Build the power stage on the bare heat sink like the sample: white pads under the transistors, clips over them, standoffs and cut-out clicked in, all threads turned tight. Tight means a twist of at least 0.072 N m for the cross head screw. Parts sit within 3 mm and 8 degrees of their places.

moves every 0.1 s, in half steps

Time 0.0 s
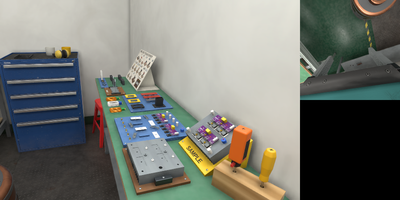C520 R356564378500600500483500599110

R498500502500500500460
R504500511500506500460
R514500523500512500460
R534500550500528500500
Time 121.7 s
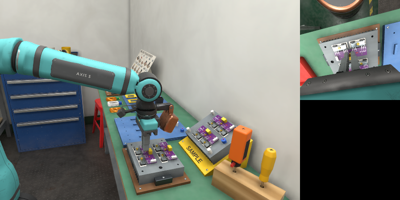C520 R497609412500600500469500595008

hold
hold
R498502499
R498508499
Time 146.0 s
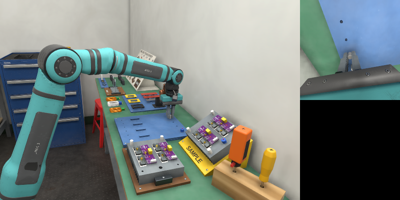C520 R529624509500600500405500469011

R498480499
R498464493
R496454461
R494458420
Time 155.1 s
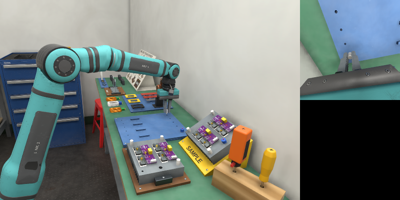C520 R524617512500600500405500469011

R465470356
R461476342
R460478338
R460478338
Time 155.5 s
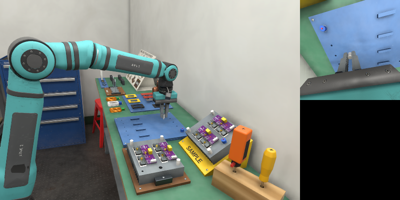C520 R518613486500600500405500469011

R460478338
R460478338
R460478338
R460478338
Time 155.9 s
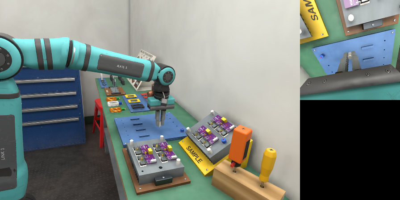C520 R513610462500600501405500469011

R461478336
R461478336
R461480336
R461480336
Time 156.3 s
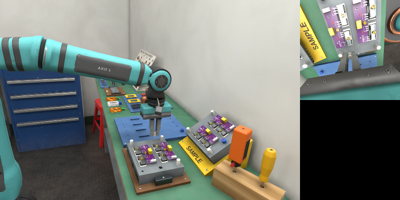C520 R505607431500600501405500469011

R461482336
R461492336
R461502340498500499500
R465514356
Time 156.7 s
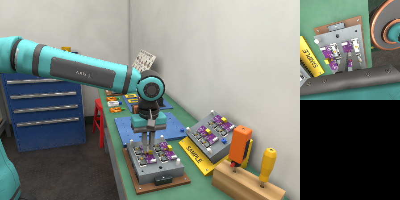C520 R499606403500600501405500469011

R470522379
R480528420
R491530457
R496522486
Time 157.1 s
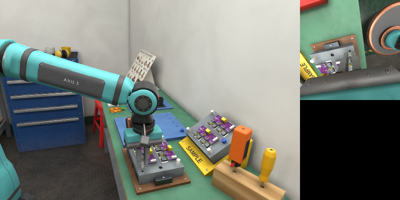C520 R496611390500600500405500469011

hold
R498502499
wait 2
R498504499
R498510499
